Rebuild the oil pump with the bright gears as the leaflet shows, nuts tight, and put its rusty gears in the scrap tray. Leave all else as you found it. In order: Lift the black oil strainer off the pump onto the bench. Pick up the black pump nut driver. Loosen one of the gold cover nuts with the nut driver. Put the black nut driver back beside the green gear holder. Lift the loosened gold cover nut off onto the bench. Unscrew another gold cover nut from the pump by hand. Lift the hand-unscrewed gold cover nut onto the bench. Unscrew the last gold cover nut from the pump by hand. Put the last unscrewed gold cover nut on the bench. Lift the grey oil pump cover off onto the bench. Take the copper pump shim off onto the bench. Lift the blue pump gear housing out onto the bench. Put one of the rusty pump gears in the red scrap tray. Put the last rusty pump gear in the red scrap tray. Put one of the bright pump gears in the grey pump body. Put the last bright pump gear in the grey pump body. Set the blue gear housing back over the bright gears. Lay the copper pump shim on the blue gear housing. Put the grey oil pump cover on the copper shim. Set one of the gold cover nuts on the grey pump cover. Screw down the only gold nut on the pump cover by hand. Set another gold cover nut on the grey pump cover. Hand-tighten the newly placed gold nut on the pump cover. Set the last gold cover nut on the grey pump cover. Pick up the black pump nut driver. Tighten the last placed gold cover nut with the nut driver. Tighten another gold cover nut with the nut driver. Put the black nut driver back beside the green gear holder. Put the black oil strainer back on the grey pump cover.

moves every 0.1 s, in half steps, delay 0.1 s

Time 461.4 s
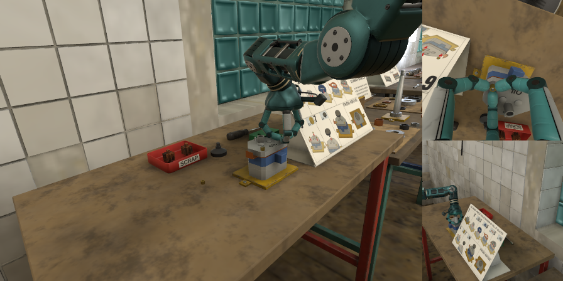C520 R546566416500600500416500446011t500486636i512507636m488507636e555506345

R500502500500540500500t500504497i494496495m506496495
R498502501500586500500t500504498i495497497m505497497
R498500501500610500500i497498499
R501500502500616500500i497498499
R501500502500618500500t500504498i496498498m504497497
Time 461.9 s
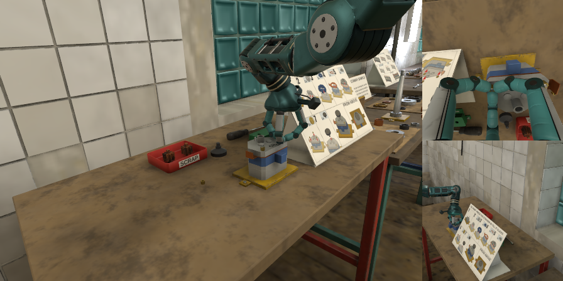C520 R546566416499600501401499511006t500488635i510506635m490506635e551496357

R502498499499610498500t500503499m503498498
R501498497497572499500t500501499i498499498m501499499
R502498499498524501500t500499500i500500499m500500499
R500500500500462500500m499500500
R499500498500414500500t500498500i501501500m499501500
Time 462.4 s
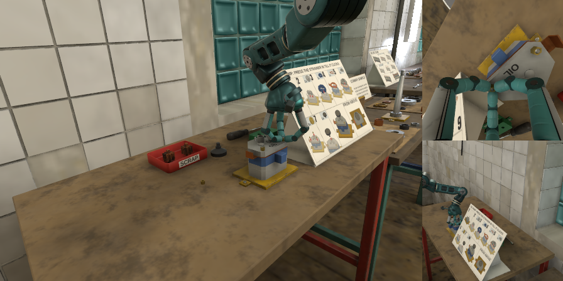C520 R546566416500600500414500550009t500486636i511506635m489506635e551488365

R499500498500388500500m498501500
R502500499500384500500i501501500
R502500499500384500500t500499500
R502500499502392499500t500502501i499500502m501500502
R500500500502428499500t500504501i497498502m502499502
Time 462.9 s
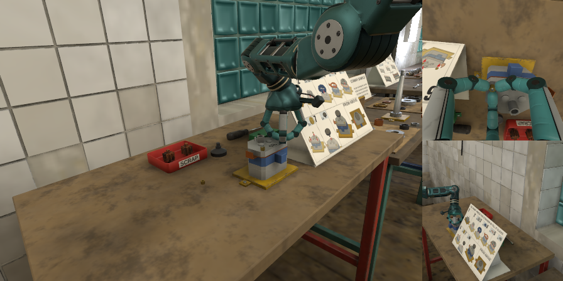C520 R546566416500600500410500456012t500485636i512507635m488507635e554505347

R500500500502470499500t500502501i499500501m501500501
R500502500500494500500t500501499i498499498m502499498
R500502500t500503496i495497495m505497495
Rt500504496i494496495m506496495
Rt500505497m506496496
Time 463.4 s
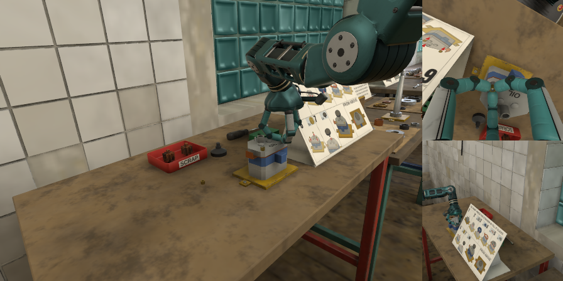C520 R546566416500600500417500444007t500488635i510506635m489506635e555506345

R500498500501508502500t500505497i492496495m507496496
R500498500501544502500t500509494i487493490m512493491
R500500500500586500500t500511493i485491488m515491488
R498500501499610498500t500512492i484491487m517490486
R498500501499616498500t500513490i483490484m519489483
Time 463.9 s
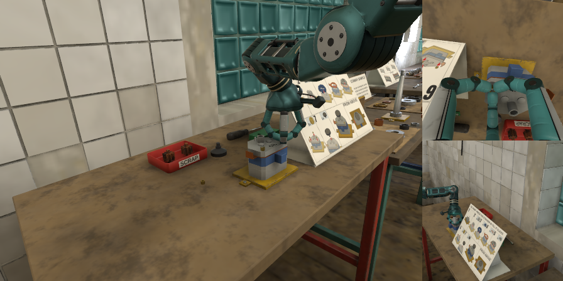C520 R546566416500600500400500491005t500489635i509505635m490506635e552500353

R501498502500616500500t500515488i481489482m520489481
R500498500500608500500t500516487i480488480m520488480
R502498499497572499500
hold
hold
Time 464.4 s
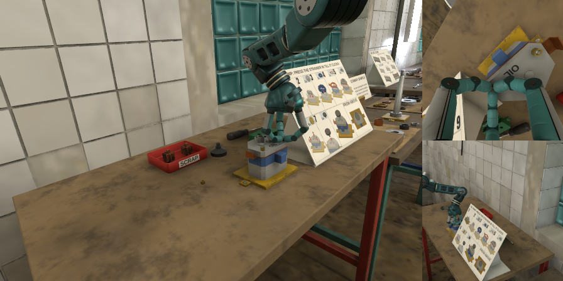C520 R546566416500600500419500558006t500489635i510506635m490506635e550484368

R502498499500502500500
hold
hold
R502498499500500500500t500512490i484490485m517490485
Rt500504497i494496496m506496496
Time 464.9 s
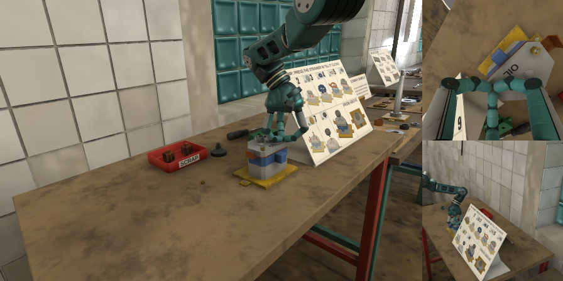C520 R546566416500600500419500559006t500489635i510506635m490506635e550485367

Rt500499500i500500501m500500501
Rt500498500i501501500m499501500
Rt500498500i502501500m498501500
Rt500497500i502501499m498501499
Rt500495500i505503499m495503499
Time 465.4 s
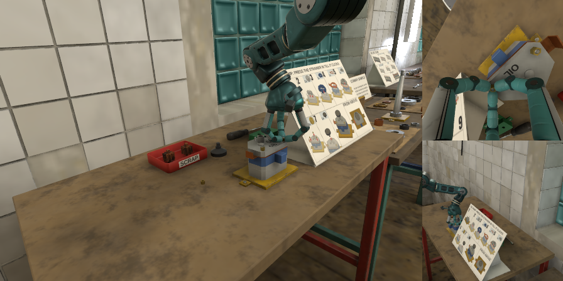C520 R546566416500600500419500559011t500486636i512507636m488507636e551485367

Rt500490501i510506500m490506500
Ri508505501m492505501
hold
Rt500498500
hold
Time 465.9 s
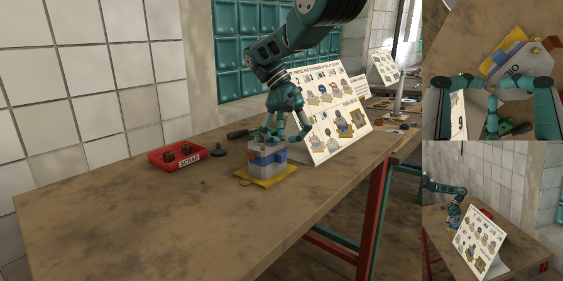C520 R546566416500600500419500559031t500476636i520512636m479512637e551485367

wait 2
R498488501
R497478499500498500500t500504500i498499500m502499500
R492472498496488501500t500503499i498499499m503498499
R482474495488476501500t500508496i490494494m511494494
R459476494489464498500t500502500i497498500m503498500
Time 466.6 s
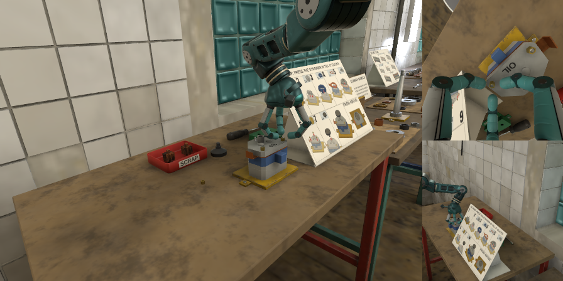C520 R545562416500600498416501554026t500479636i519511636m481511636e550486367

R442480489495454496500t500504498i493496496m506496496
R438488487503448501500t500498502i503501503m497502503
R447492485508444504500
R454496485509442506500t500498502
R456496489507442503500
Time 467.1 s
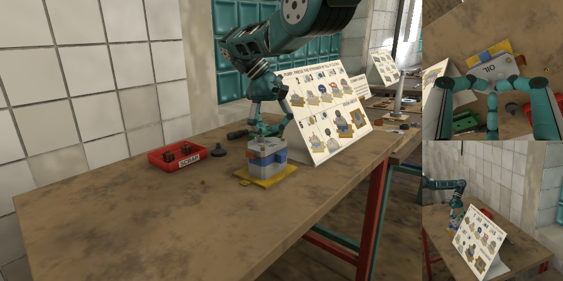C520 R531558413501600498401501514021t500481636i516509636m484509636e543493357

R460500491504440502500
R461502493501440502500
R464502493500440500500
R464500493500440500500
R467500491500440500500
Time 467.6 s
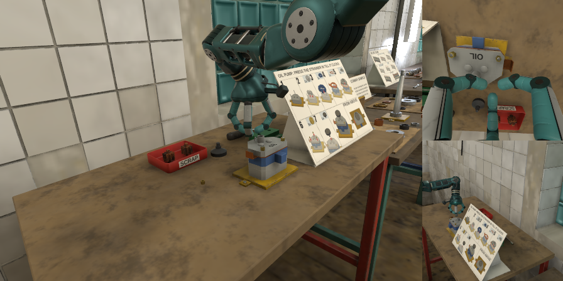C520 R521558411500600500407500462022t500480636i517510636m483510636e541499348

R468500492501440502500
R468502492501440502500
R467502494500440500500
R464502493500440500500
R463502491500440500500
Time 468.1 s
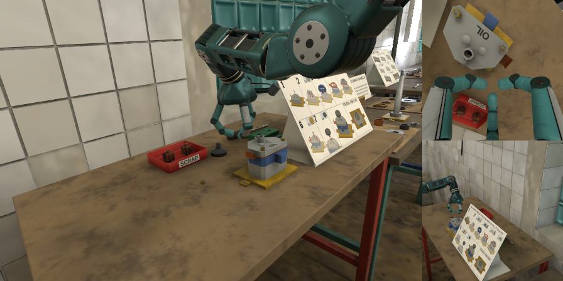C520 R513558409500600500440500420022t500480636i517510636m483510636e542503342

R462502490501440502500
R460502491501440502500
R456502491501442502500
R450502490500442500500
R447504490500446500500
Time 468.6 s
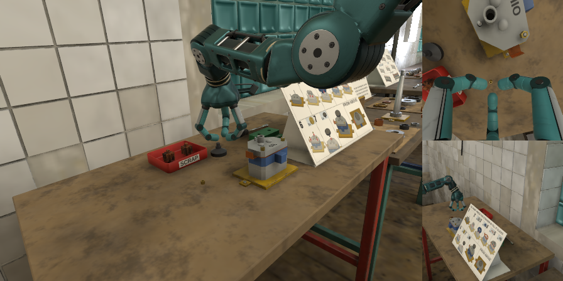C520 R502558407500600500489500401022t500480636i517510636m483510636e542505338

R449506489500452500500
R452508489499462503500
R457510490499470503500
R468512492499478503500
R481510496500486500500
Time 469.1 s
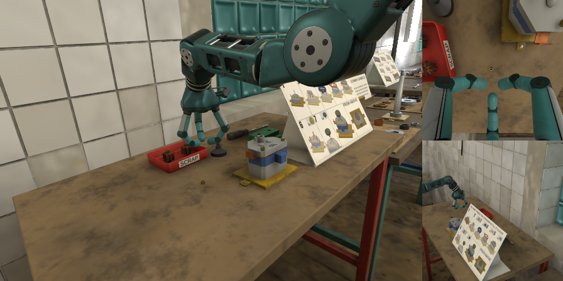C520 R490560404500600500525500403022t500480636i517510636m483510636e538504338

R492506498500494500500
hold
hold
hold
hold
R500510500e502510499
